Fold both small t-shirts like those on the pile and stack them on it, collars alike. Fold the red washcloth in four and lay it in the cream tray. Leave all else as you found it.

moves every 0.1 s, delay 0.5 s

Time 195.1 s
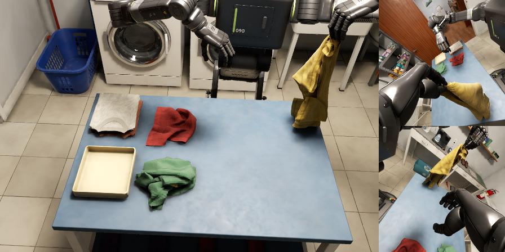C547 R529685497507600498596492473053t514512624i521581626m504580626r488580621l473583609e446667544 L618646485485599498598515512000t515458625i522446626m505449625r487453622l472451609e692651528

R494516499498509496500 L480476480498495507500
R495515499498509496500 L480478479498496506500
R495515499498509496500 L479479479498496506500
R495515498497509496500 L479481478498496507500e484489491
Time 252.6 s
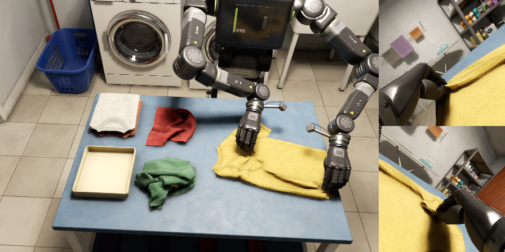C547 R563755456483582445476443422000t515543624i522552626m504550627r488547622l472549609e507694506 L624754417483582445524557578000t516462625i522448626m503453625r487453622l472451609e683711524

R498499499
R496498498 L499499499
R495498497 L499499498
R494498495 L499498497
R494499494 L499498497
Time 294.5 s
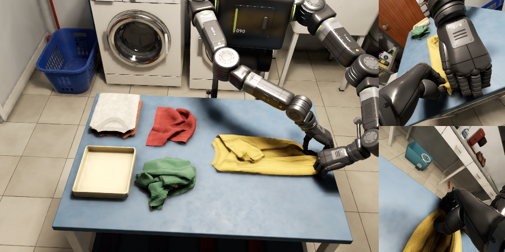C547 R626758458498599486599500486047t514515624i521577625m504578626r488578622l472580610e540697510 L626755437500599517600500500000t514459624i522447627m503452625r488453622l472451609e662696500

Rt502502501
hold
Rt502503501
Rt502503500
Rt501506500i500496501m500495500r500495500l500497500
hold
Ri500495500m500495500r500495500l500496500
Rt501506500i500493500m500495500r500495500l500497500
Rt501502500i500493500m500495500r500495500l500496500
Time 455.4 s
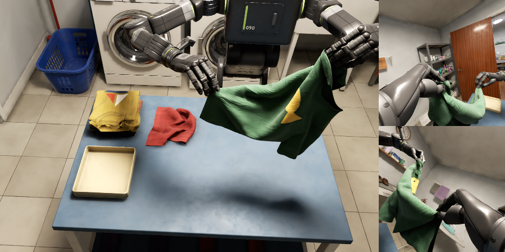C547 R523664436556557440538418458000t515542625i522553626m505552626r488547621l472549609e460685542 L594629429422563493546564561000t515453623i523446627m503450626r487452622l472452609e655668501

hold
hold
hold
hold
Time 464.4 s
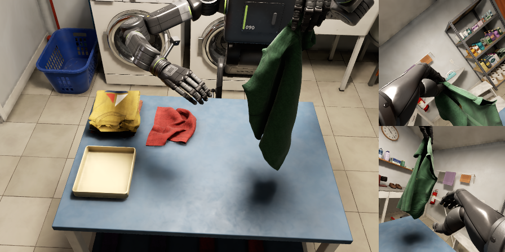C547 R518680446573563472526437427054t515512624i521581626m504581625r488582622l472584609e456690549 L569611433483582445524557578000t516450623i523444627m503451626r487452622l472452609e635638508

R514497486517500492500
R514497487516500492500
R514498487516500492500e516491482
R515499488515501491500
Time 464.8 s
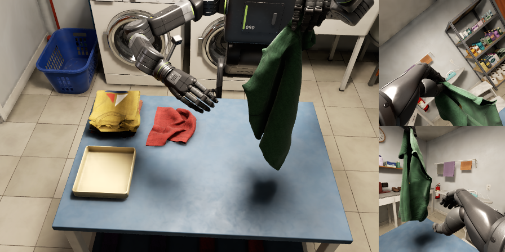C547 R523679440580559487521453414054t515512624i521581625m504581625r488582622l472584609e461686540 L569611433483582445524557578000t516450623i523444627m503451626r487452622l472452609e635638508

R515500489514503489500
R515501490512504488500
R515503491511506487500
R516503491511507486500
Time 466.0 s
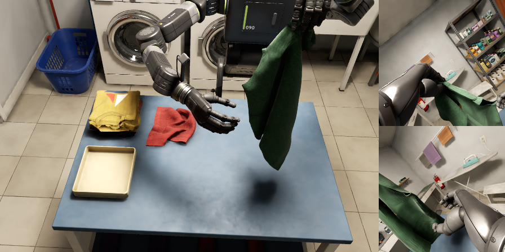C547 R539680428597522498498496400054t515512624i521581625m504581625r488582622l472584609e473687528 L569611433483582445524557578000t516450623i523444627m503451626r487452622l472452609e635638508

hold
R503499501t500497500i500503500m500503500r500502500l500502500
R506499501t500496500i500504500m500504500r500504500l501503500
R510500501m500504500
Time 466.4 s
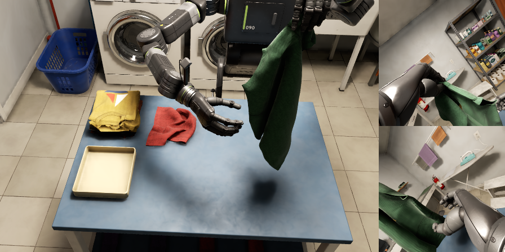C547 R541681427598517495495500400054t515512624i521581625m504581625r488582622l472584609e473688528 L569611433483582445524557578000t516450623i523444627m503451626r487452622l472452609e635638508

R512500502t500498500l500502500
R515500502l500501500
R517501502e504496496
R519501502
R519501502
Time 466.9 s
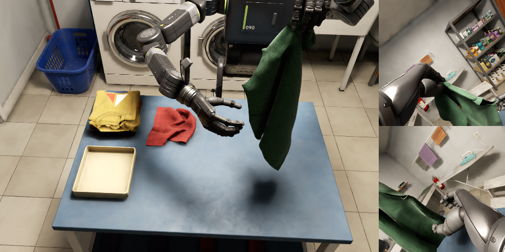C547 R543681427598517496496500400061t515509624i521585625m504585625r488586622l473588609e474688528 L569611433483582445524557578000t516450623i523444627m503451626r487452622l472452609e635638508

R517501502
R514500502
R511500501
R508500501
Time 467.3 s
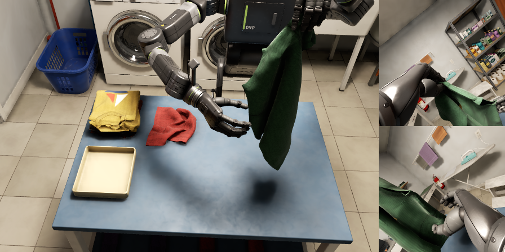C547 R548681427598517495495500400062t515508624i521585625m504586625r488586622l473588609e475687527 L569611433483582445524557578000t516450623i523444627m503451626r487452622l472452609e635638508

R505499501
hold
hold
hold
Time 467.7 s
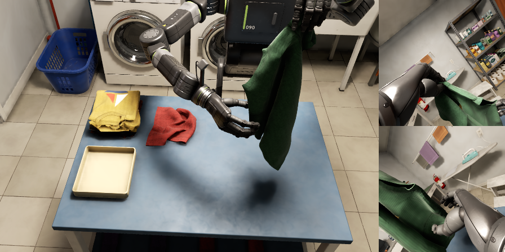C547 R553682428598517496496500400062t515508624i521585625m504586625r488586622l473588609e476687525 L569611433483582445524557578000t516450623i523444627m503451626r487452622l472452609e635638508

Rt500503500i500497500m500497500r500498500l500499500
Rt500506500i500495500m500495500r500495500l500497500
Ri500495500m500495500l500497500
Rt500505500i500495500m500495500r500495500l500496500
Rt500504500i500495500m500495500r500495500l500497500
Rt500504500i500495500m500495500r500495500l500497500
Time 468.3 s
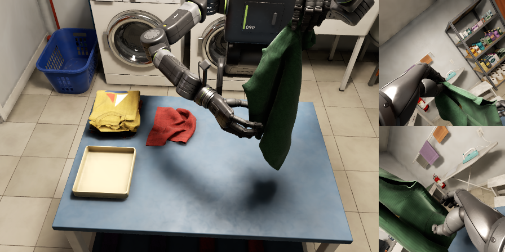C547 R554682427598517495495500400061t515509624i521585625m504585625r488586622l473588610e477687525 L569611433483582445524557578000t516450623i523444627m503451626r487452622l472452609e635638508

Rt500504500i500495500m500495500r500494499l500497500
Rt500504500i500495500m500495500r500494499l500497500
Rt500504500i500495500m500495500r500495500l500497500
Rt500504500i500495500m500495500r500496500l500497500
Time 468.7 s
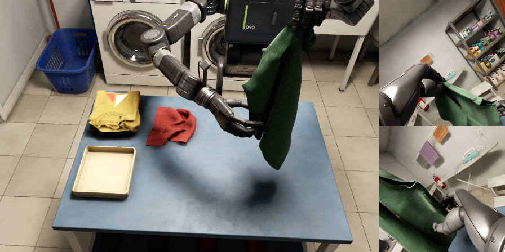C547 R554682427598517495495500400047t515515624i521578625m504578625r488579622l473583610e477687525 L569611433483582445524557578000t516450623i523444627m503451626r487452622l472452609e635638508

Rt500504500i500495500m500495500r500496500l500497500
Rt500504500i500495500m500495500r500495500l500497500
Rt500504500i500495500m500495500r500495500l500497500
Rt500504500i500495500m500495500r500495500l500497500
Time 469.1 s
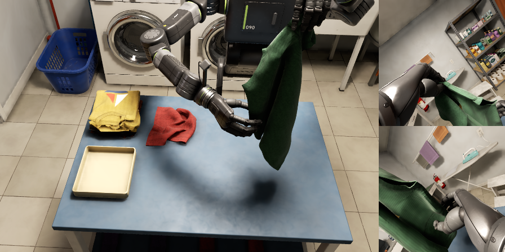C547 R554682427598517495495500400036t515520624i521571625m504572625r488572621l473579610e477687525 L569611433483582445524557578000t516450623i523444627m503451626r487452622l472452609e635638508

Rt500504500i500495500m500495500r500495500l500496500
Rt500504500i500495500m500495500r500495500l500496500
Rt500505500i500494500m500495500r500495500l500496500
Rt500505500i500494500m500495500r500495500l500495500
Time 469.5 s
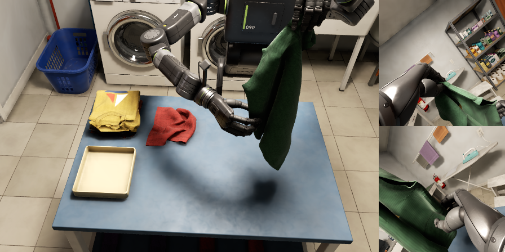C547 R554682427598517495495500400024t515525624i521564625m504565625r488566621l473575610e477687525 L569611433483582445524557578000t516450623i523444627m503451626r487452622l472452609e635638508

Rt500505500i500494500m500495500r500495500l500495500
Rt500505500i500494500m500495500r500495500l500494500
Rt500505500i500494499m500495500r500495500l500494500
Rt499505500i500493498m500495500r500495500l500494500
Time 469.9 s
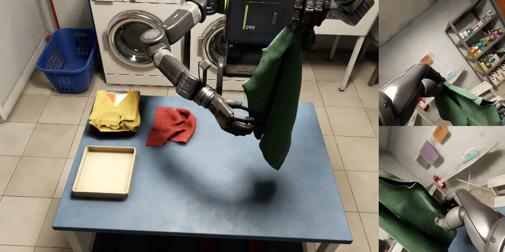C547 R554682427598517495495500400012t515531624i521558626m504558625r488559622l472570610e477687525 L569611433483582445524557578000t516450623i523444627m503451626r487452622l472452609e635638508

Rt499505500m500495500r500495500l500494500
Rt500507500m500495500r500495500l500494500
Rt501512496i499495498m500496498r500496500l500491499
Rt503530487i498484493m501491495l500491499
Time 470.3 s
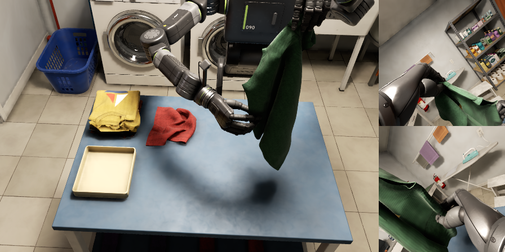C547 R554682427598517495495500400001t515536625i521551626m504552626r488553622l472562610e477687525 L569611433483582445524557578000t516450623i523444627m503451626r487452622l472452609e635638508

Rt506544474i497475487m501486491
Rt507547470i497472485m501485491
hold
Rt506545471
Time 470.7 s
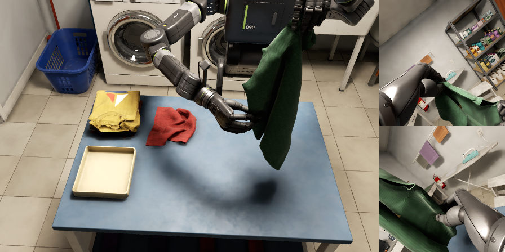C547 R554682427598517495495500400000t515536626i521551626m504550627r487548622l472555610e477687525 L569611433483582445524557578000t516450623i523444627m503451626r487452622l472452609e635638508

hold
Rt506544472
hold
Ri496470484
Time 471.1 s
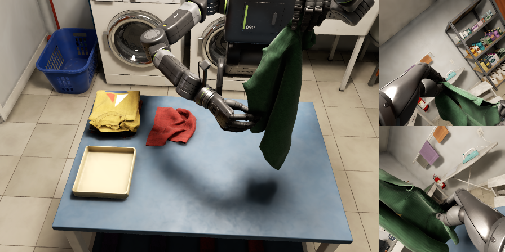C547 R554682427598517495495500400000t516540624i522552626m504548625r488547622l472549609e477687525 L569611433483582445524557578000t516450623i523444627m503451626r487452622l472452609e635638508

hold
hold
hold
hold
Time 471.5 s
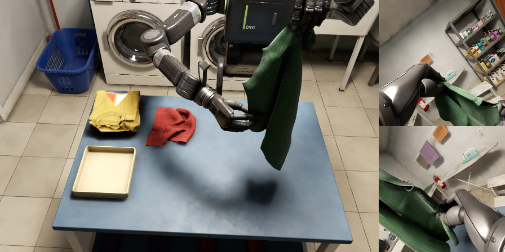C547 R554682427598517496495500400000t516541624i522553626m504548625r488547622l472549609e477687525 L569611433483582445524557578000t516450623i523444627m503451626r487452622l472452609e635638508

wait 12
R499496502499500502500 L504498501
R496492502498500504500 L506498501
R492487502496500507500 L509499501
R489483502495499509500 L510499501
R486479502494499511500 L513500500
R484476502493499512500 L515500500
R484474502492500513500 L517501499
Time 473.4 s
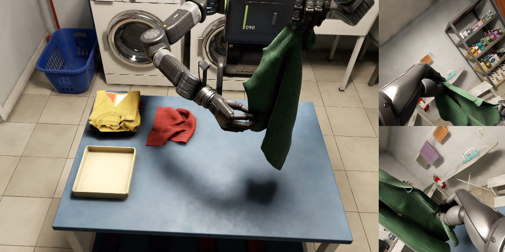C547 R554682428598518495495499400000t516541624i522553626m504548625r488547622l472549609e476686525 L570611433483582445524557578000t516450623i523444627m503451626r487452622l472452609e636638508

R485474501491500514500 L517500499
R487474502491499514500 L518500499
R489475502492499514500 L517500499
R491474502492499514500e501478502 L518501499
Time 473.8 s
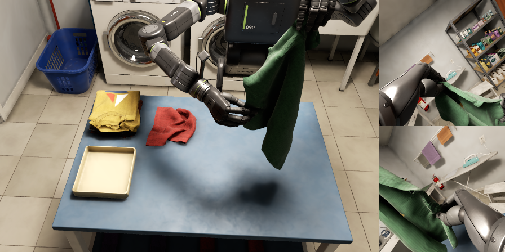C547 R548675428595532494497491400000t516541624i522553626m504548625r488547622l472549609e474679526 L574612432483582445524557578000t516450623i523444627m503451626r487452622l472452609e639639508

R492474502492500514500e502477501 L517502499
R495475502492499514500e504477500 L518502498
R497475502492500514500 L518501498e513503501
R499476501492501514500m501487493 L519502498e514503501
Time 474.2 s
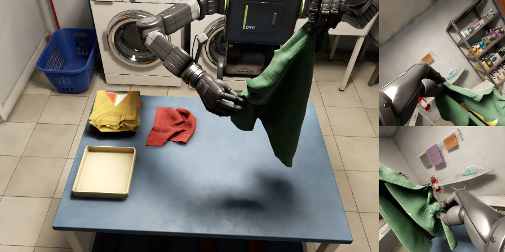C547 R542666428587548491501479402000t516541624i522552626m504548625r488547622l472549609e473672527 L580612431483582445524557578000t516450623i523444627m503451626r487452622l472452609e644641507

R501473502491502513500 L519501499500500501500
R503476503492503513500 L519504499
R504475502492505513500 L519505498500500502500
R504475502492506513500 L519506497501500502500
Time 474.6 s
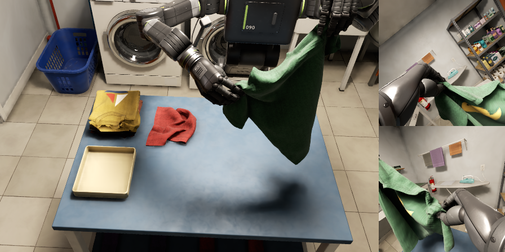C547 R539658428577562486506470405000t516541624i522552626m504547625r488547622l472549609e474663527 L586614430483582445524557578000t516450623i523444627m503451626r487452622l472452609e648643507

R504476502492506513500 L519507497501500502500
R504476502492505513500 L520507497501500502500
R505477502493505513500 L520508497500500502500
R506476502493506513500t506543472 L520509496500500502500
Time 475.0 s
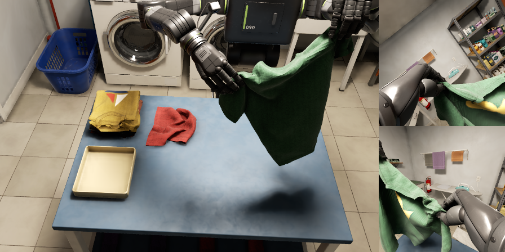C547 R538650428566571477509462408000t516542624i522552626m504547625r488547622l472549609e476654528 L592614429482582445524558578000t516450623i523444627m503451626r487452622l472452609e654645507

R507477501492506513500 L520510496500501502500
R509477501492506513500 L520511496501500502500
R510478501492505513500 L520511497501500502500
R509479502493505511500 L517510497
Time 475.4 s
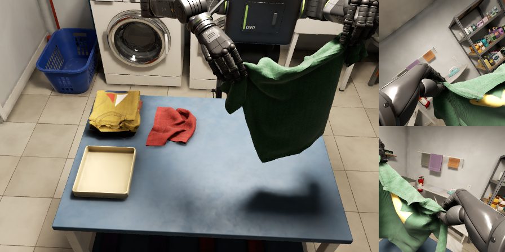C547 R539641428551578465509454412000t516542624i522552626m504547625r488547622l472549609e479646530 L600618427480582446522557579000t516450623i523444627m503451626r487452622l472452609e660649507

R508483502494504509500 L515509497500500501500
R506488501496503507500 L510506498500500501500
R505490501497502505500 L508504499500500501500
R502494501498502503500 L504501500
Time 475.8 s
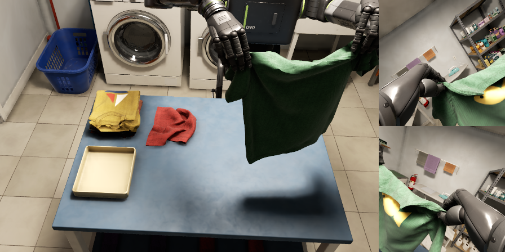C547 R541632427531582452512447416000t516542624i522552626m504547625r488547622l472549609e483638531 L608623425477582447521557579000t516450623i523444627m503451626r487452622l472452609e665653507

hold
hold
hold
hold
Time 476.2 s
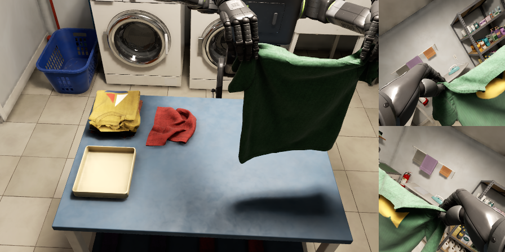C547 R543627427521582446514443419000t516542624i522552626m504547625r488547622l472549609e487634531 L612626424476581447520557579000t516450623i523444627m503451626r487452622l472452609e668657507

hold
R499499502 L499499502
hold
hold
